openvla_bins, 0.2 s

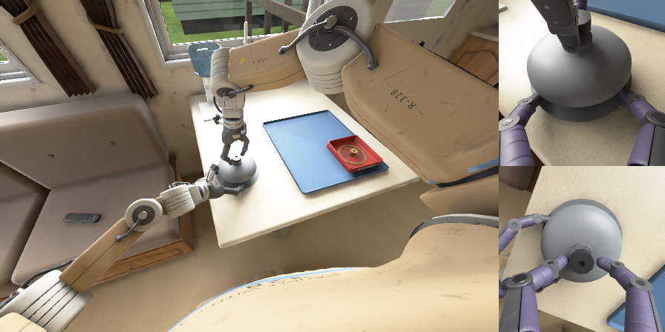R -45 -32 608, 0 63 78, 68 -57 46, 39, tips 0 -28 146, 0 28 146. L -76 51 632, 43 -15 89, 84 44 -33, 102, tips 0 60 146, 0 -59 146. Base. Head -22 51. Camera 1280, 0 -63 -78

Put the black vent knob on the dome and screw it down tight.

128 128 128 128 127 126 80 128 128 128 128 128 128 128 128 128 128 128 128 199 128 128 128 128 128 128 128 128 128 128 128
